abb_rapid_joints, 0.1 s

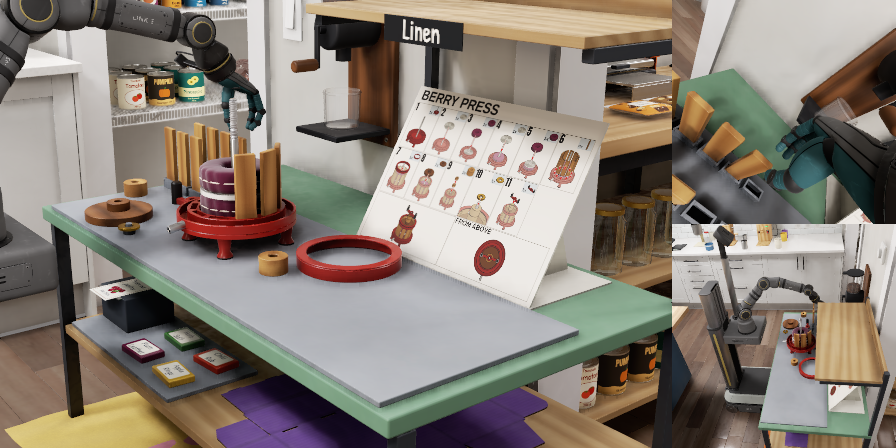R joints -30 37 -34 74 22 40 -3, 634 76 166, -4 0 -100, 100 -3 -4, 26, tips 13 20 104, 18 59 106, 3 58 105. Torso joints 494. Base. Camera -361 -1557 558, 57 76 -30, 80 -60 0
MoveAbsJ [-30.3,37.4,-34.3,73.7,22.1,40.2,-2.6], vmax, fine, tool0;
g_MoveTo 26.4;
Set_thumb [12.8,19.7,104.2];
Set_index [17.8,59.0,105.5];
Set_middle [3.0,58.3,105.1];
Set_torso [494.5];
Set_base [0.0,0.0,0.0];

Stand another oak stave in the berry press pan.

MoveAbsJ [-29.5,39.4,-31.6,75.8,23.7,35.3,-4.8], vmax, fine, tool0;
g_MoveTo 25.0;
Set_thumb [12.7,20.7,104.2];
Set_index [17.9,57.0,105.5];
Set_middle [3.0,56.8,105.1];
Set_base [0.0,0.2,0.0];
